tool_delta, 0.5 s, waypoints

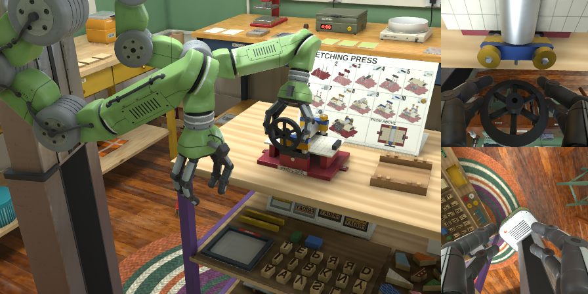R -56 518 872, 0 100 0, -81 0 -59, 48, tips 18 -32 146, 18 32 147, -18 32 146, -18 -32 147. L 169 572 1259, -21 91 -35, 85 0 -52, 62, tips 19 39 147, 18 -39 146, -18 -53 146, -18 54 146. Base. Camera 715, -2 43 90, 100 4 0

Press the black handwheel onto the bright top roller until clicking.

R500499500500500500501t500499500i500500500m500500500r500500500 L500500500500501500558t500531498i500470497m500553489r500447489 B500500500
